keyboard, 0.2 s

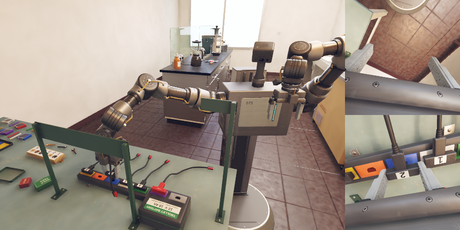R -290 619 708, -2 100 -4, 93 0 -37, 59. L 479 378 784, 0 100 0, 100 0 -1, 110. Base. Camera 691, -1 42 91, 100 2 0

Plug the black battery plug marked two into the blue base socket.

R> f2 w1 k2 j1 x11
